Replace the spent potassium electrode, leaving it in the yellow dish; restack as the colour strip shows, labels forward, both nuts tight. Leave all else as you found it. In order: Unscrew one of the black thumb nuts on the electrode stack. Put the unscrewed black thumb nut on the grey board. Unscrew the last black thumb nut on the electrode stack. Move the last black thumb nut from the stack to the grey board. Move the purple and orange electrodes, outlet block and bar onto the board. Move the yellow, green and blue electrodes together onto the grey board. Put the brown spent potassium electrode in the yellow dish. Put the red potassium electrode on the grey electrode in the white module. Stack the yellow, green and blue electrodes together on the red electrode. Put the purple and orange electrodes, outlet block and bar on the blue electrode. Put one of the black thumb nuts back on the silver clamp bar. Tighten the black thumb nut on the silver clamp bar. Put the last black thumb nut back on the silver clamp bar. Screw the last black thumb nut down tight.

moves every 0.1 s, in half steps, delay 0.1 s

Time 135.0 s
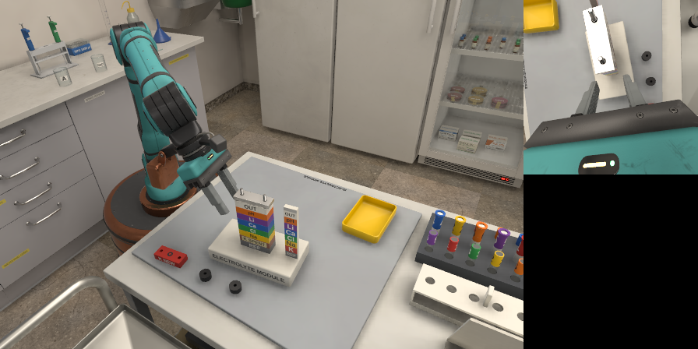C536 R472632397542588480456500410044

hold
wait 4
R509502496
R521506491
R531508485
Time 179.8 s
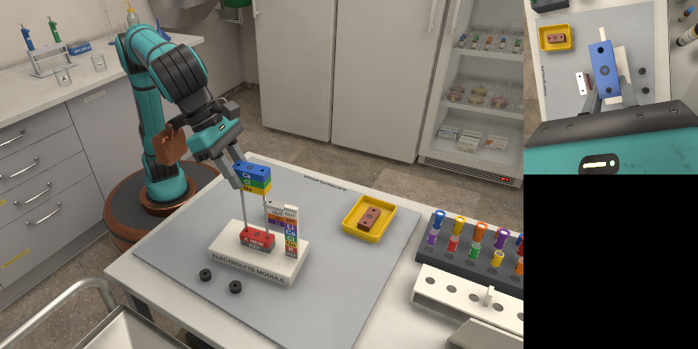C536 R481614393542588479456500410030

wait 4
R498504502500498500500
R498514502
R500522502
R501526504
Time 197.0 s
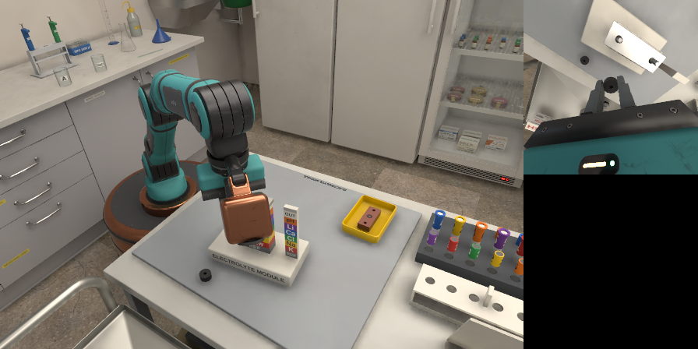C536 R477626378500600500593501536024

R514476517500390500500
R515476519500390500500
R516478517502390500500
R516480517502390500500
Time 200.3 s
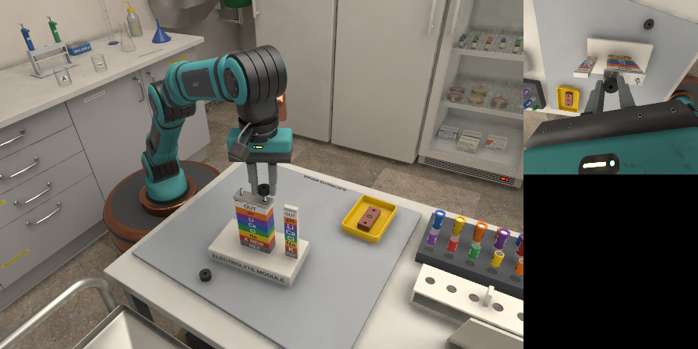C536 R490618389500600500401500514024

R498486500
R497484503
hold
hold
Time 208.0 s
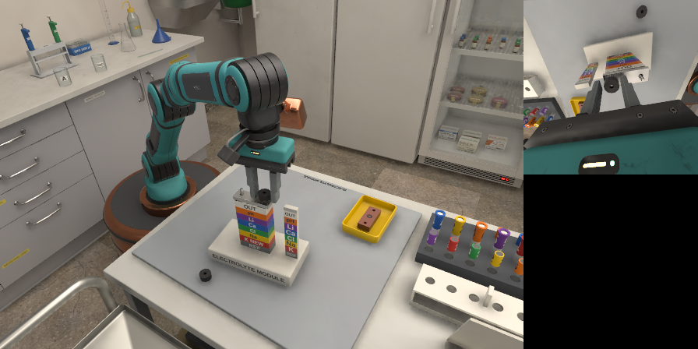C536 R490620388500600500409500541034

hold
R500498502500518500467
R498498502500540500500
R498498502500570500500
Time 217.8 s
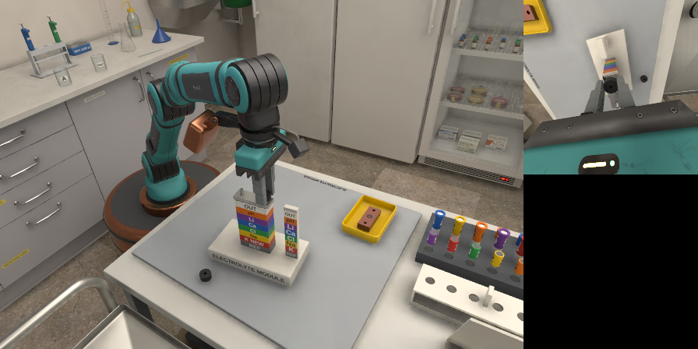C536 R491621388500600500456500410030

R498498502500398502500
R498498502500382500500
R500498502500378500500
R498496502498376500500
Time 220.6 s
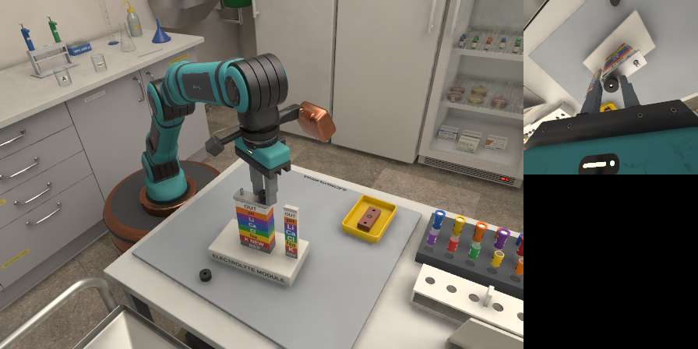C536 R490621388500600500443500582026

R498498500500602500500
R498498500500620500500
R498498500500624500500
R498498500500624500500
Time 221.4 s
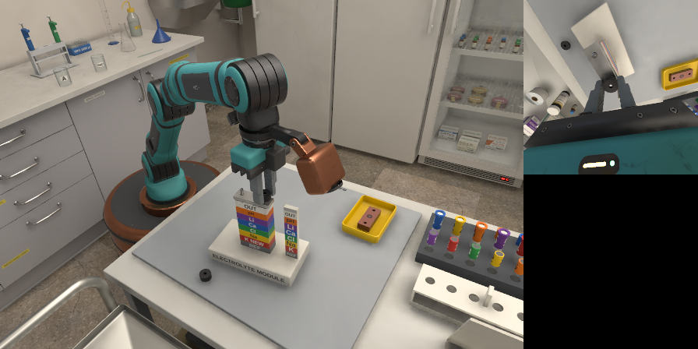C536 R490621388500600500573500568025

R498498500498624500500
R498498500500624500500
R498498500500624500500
R498498500500624500500
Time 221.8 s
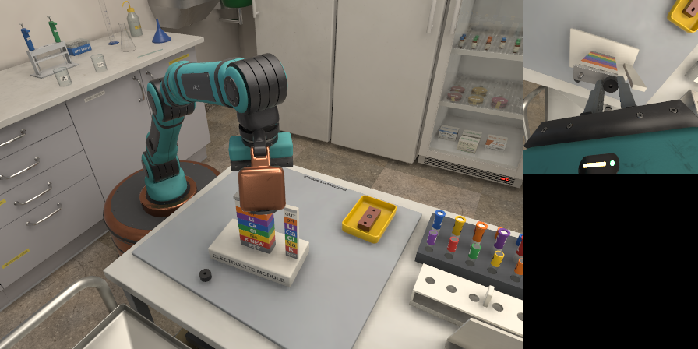C536 R491621388500600500600500493025

R498498500500624500500
R498498500500622500500
R498498500500622500500
R498498500500622500500
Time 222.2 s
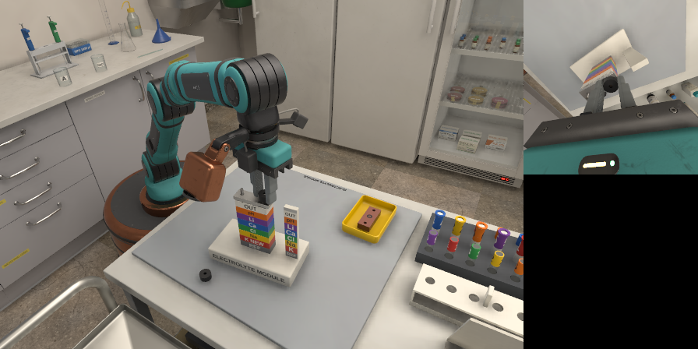C536 R491621388500600500563500422025

R498498500500624500500
R498498500500624500500
R498498500500616500500
R498498500500578500500
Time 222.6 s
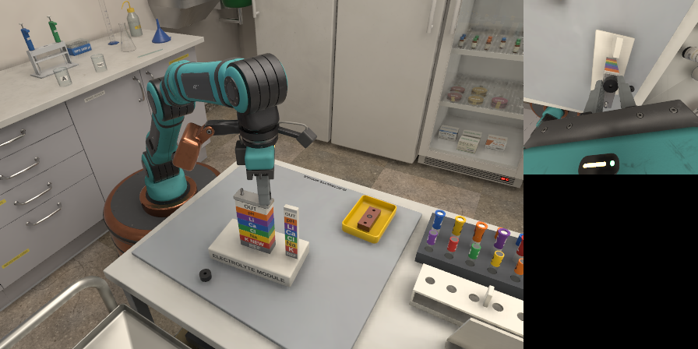C536 R491621388500600500486500401025

hold
hold
hold
R498498500500482500510
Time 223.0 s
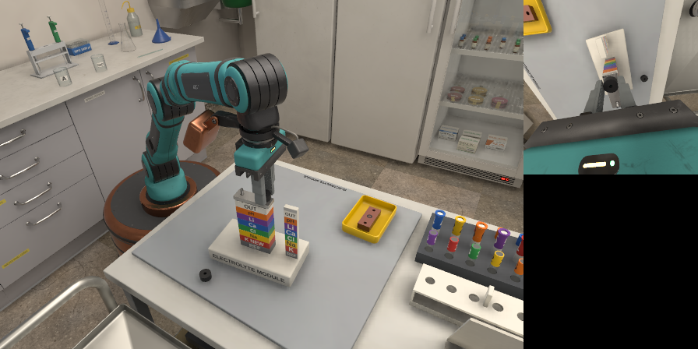C536 R491621388500600500453500412025

R498498500500460500508
R498498500500426500500
R498498502500398500500
R498496502500382500500
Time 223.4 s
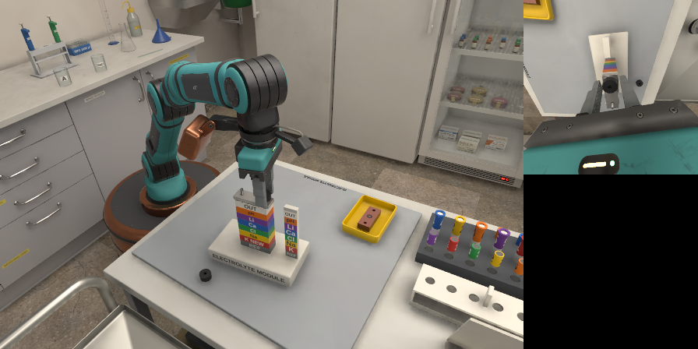C536 R491621388500600500476500403033

R498496502500378500500
R498498502498378500500
R498496502498378500500
R499496504498378500500
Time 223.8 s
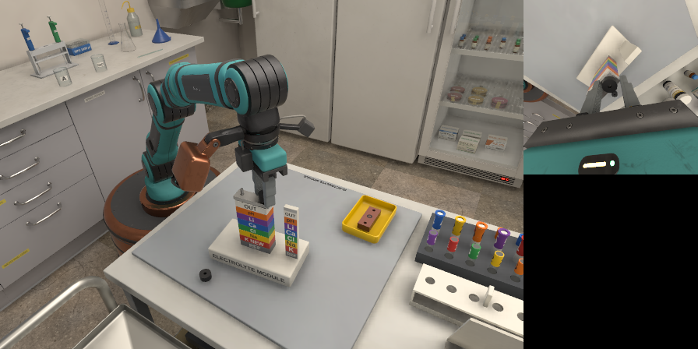C536 R491621388500600501553501415033

R498498502500378500500
R498498502500378498500
R498496502500378498500
R498496502500378498500
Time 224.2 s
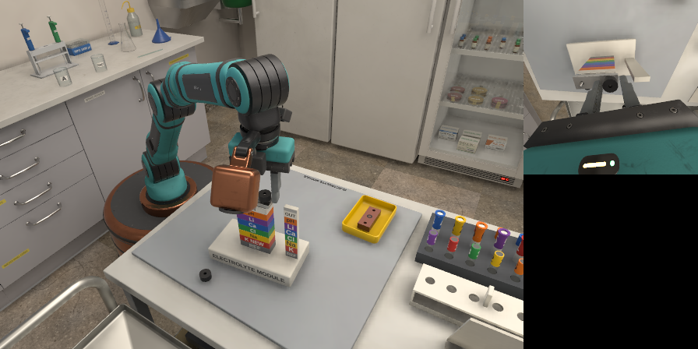C536 R491621388500600500598501481033

R498498502500378500500
R498498500500378500500
R498498502500378500500
R498496502500378498500
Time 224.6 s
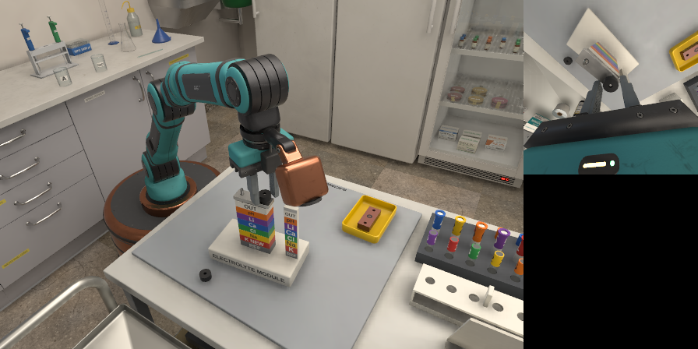C536 R491621388499600500575500566033

R498496502500378498500
R497498503500378500500
R498498502500378500500
R498498502502378500500
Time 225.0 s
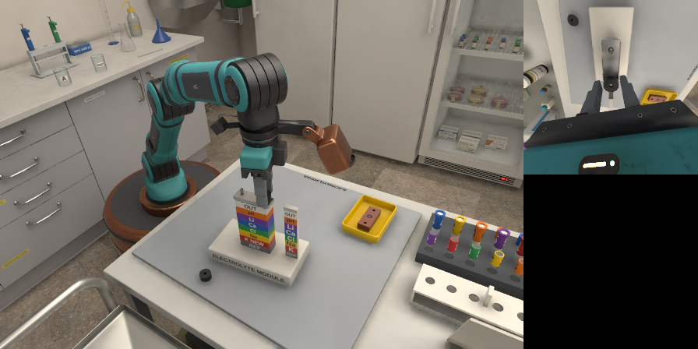C536 R491621388500600499513501599033

R498498500502386500500
R498498500500424500500
R498498502500466500500
hold
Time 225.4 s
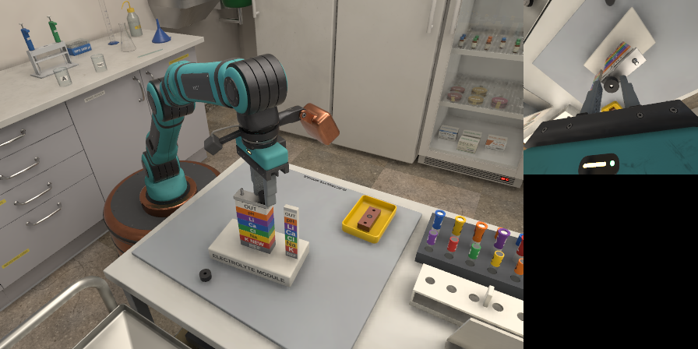C536 R491621388500600500444500583033

hold
hold
R498498502500518500467
R498498502500540500500
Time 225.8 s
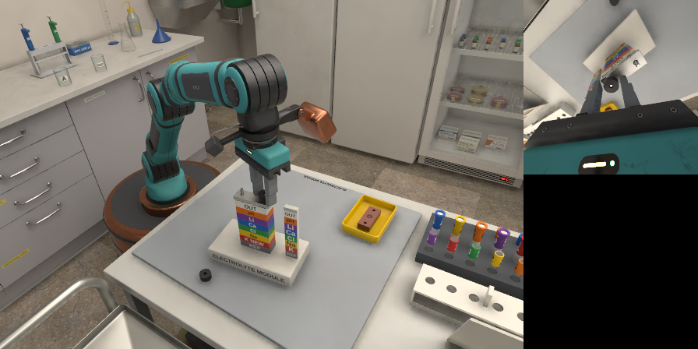C536 R491621388500600500442500581033

R498498500500574500500
R498498500500602500500
R498498500500618500500
R498498500500624500500
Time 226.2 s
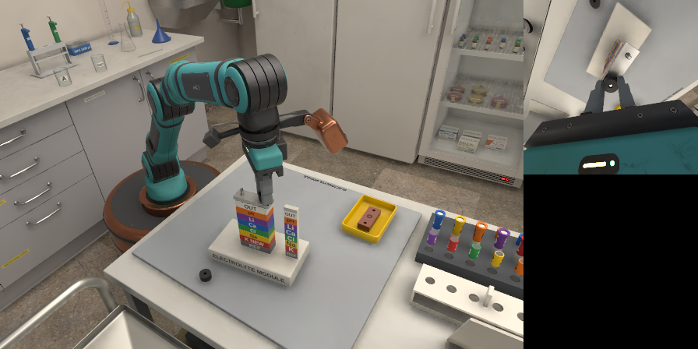C536 R490621388500600500491500600024

R498498500500624500500
R498498500500624500500
R498498500500622500500
R498498500500622500500
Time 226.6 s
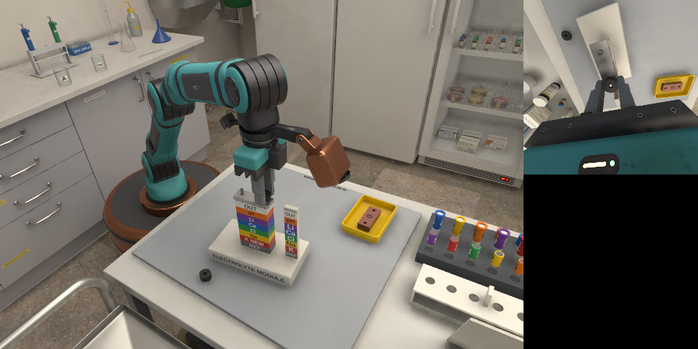C536 R490621388500600500558500581024

R498498500498624500500
R498498500498624500500
R498498500498624500500
R498498500500622500500
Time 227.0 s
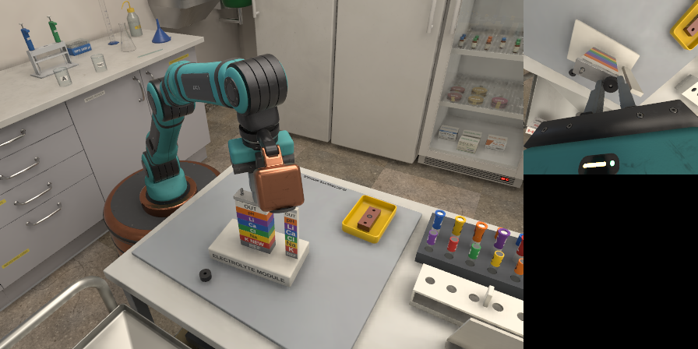C536 R491621388500600500600500502024

R498498500500622500500
R498498500500622500500
R498498500500622502500
R498498500500622502500
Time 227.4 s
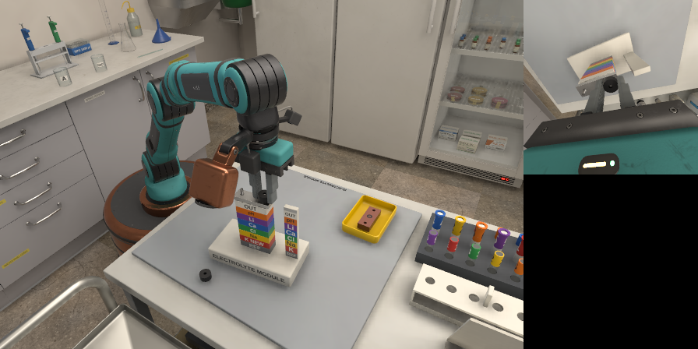C536 R491621388501600500570500429024

R498498500500622502500
R498498500500624502500
R498498500500624500500
R498498500500614500500
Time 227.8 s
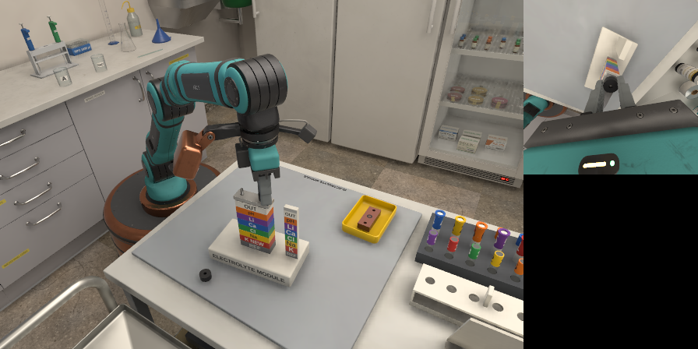C536 R491621388500600500506500400024

R498498500500576500500
R498498500500534500500
hold
hold
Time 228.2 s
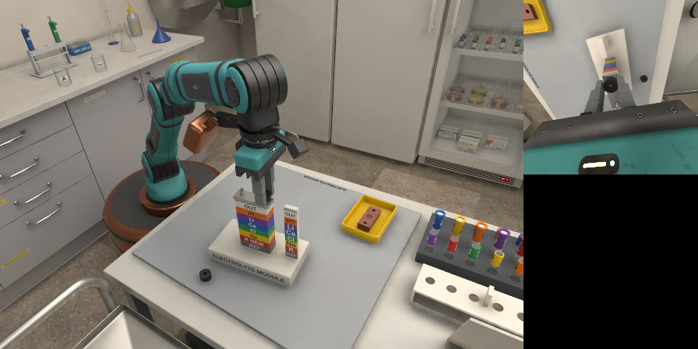C536 R491621388500600500453500412024

hold
R498498500500482500510
R498498500500460500509
R498498500500428500500
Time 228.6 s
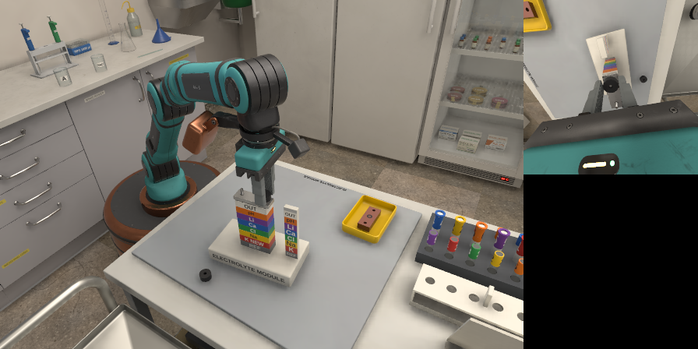C536 R491621388500600500459500409034

R498496502500402500500
R499496504500388500500
R498498502500384500500
R498498502500384500500
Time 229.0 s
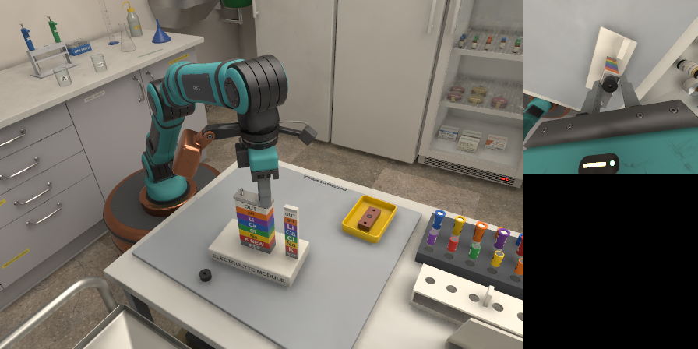C536 R490621388500600500522500402033

R498496502500384500500
R498496502498384498500
R498496502498384498500
R498496502500384498500
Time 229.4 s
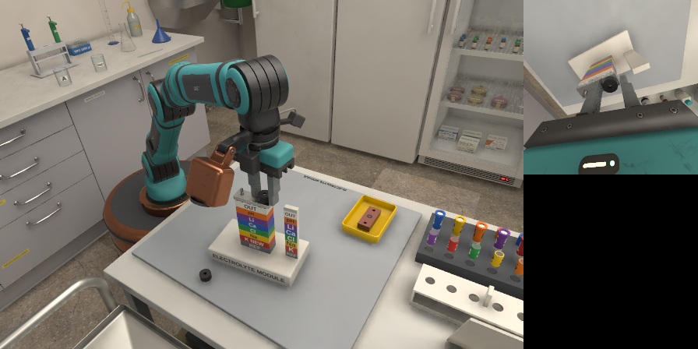C536 R491621388500600500584500446033

R498498502500384500500
R498500500500382500500
R498496502500382500500
R498496502500384498500
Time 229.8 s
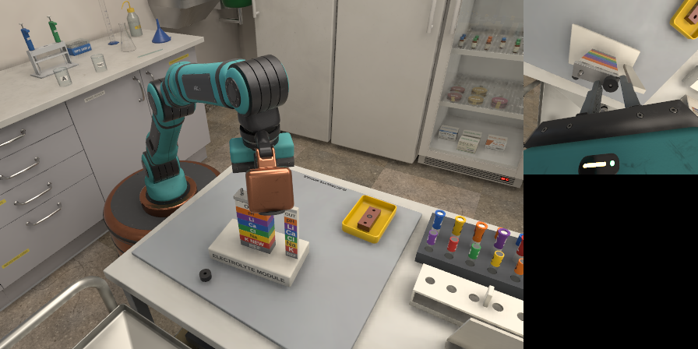C536 R490621388499600500598500521033

R498498502500384498500
R498496502500384498500
R498498502500384500500
R498498502500384500500
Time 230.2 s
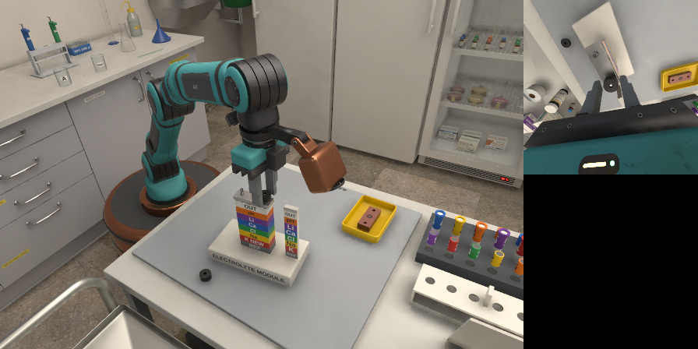C536 R491621388500600500555500584033

R498498502500392500500
R498496502500428500500
R498498500502468500500
hold
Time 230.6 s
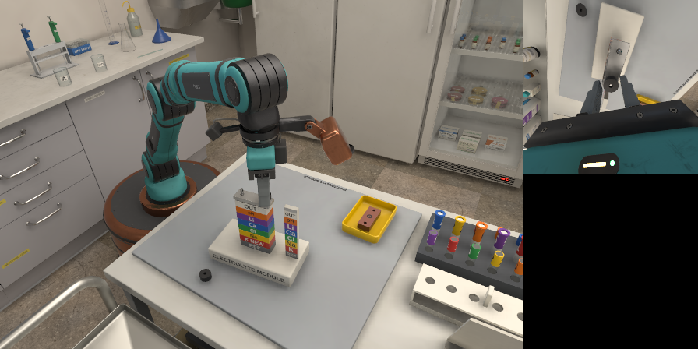C536 R491621388500600499497501600033

R498498502500500500500
hold
hold
hold
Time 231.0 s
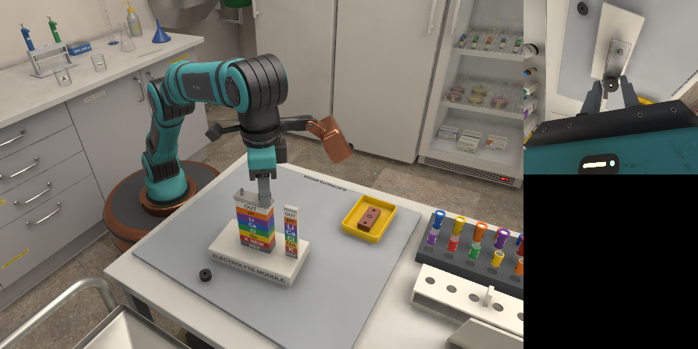C536 R491621388500600500496500600033

R498500500500518500467
R498498500500538500500
R498498500500568500500
R498498500500592500500
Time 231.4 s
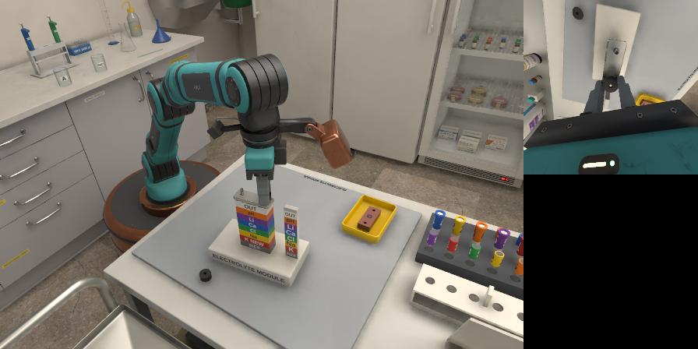C536 R491621388500600500512500599025

R498498500500606500500
R498498500500610500500
R498498500500610500500
R498498500500610500500
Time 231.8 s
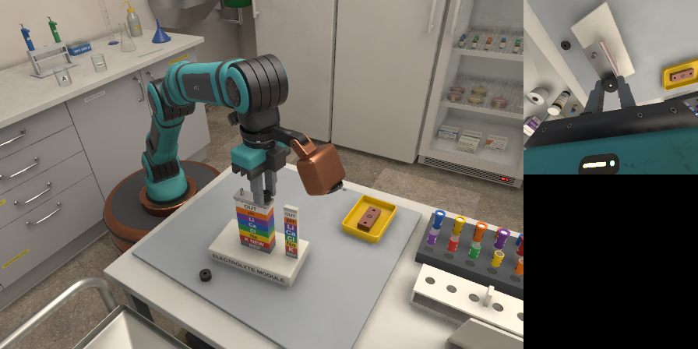C536 R491621388500600500579500562025

R498498500500610500500
R498498500500610498500
R498498500500610498500
R498498500498610498500
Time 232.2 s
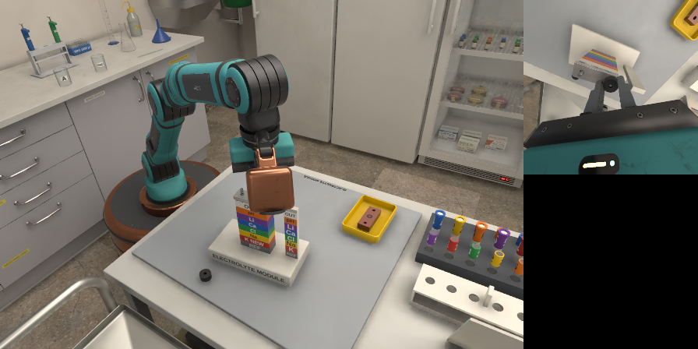C536 R491621388500600500600500494025

R498498500498610500500
R498498500498610500500
R498498500500610500500
R498498500500604500500
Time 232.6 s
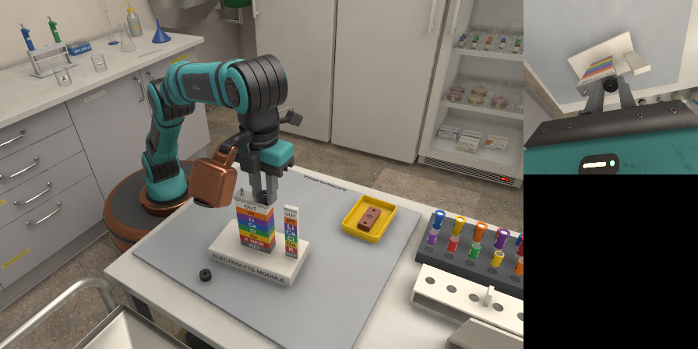C536 R490621388500600500570500429025

R498498500500570500500
hold
hold
hold
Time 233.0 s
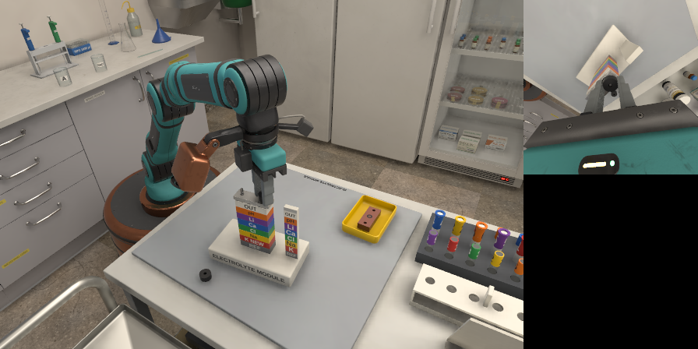C536 R490621388500600500545500411024

R500498502498500500514
hold
R500498502500500500500
hold
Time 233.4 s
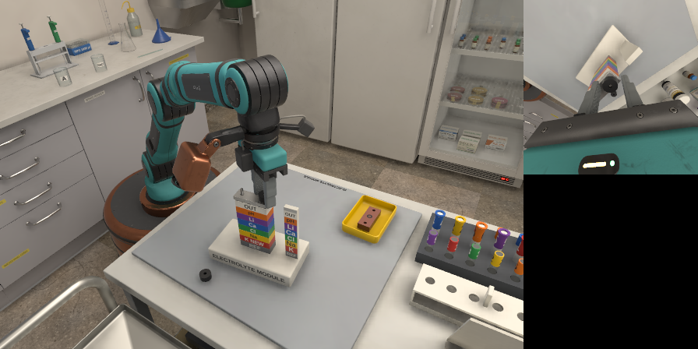C536 R491621388500600500545500411038

hold
hold
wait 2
R498498502500518500462
R498498502500536500500
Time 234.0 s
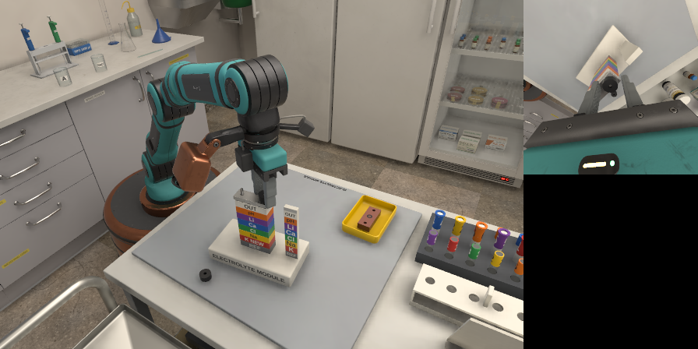C536 R490621388500600500542500409025

R500498502500554500500
R500498500500558500500
R500498500500542500500
hold
